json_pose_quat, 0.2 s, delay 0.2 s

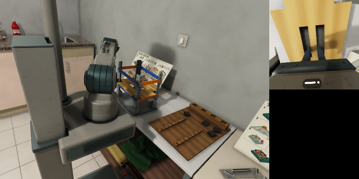R 388 623 32, 1 0 -100, 96 28 1, 21. Base. Camera -148 -513 604, 52 71 -47, 83 -54 11
{"arm": {"position": [0.388, 0.623, 0.032], "rotation": [0.003, 0.599, 0.801, 0.003], "gripper": 0.021}, "base": [0.000, 0.000, 0.000]}

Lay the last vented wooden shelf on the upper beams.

{"arm": {"position": [0.388, 0.619, 0.094], "gripper": 0.000}}
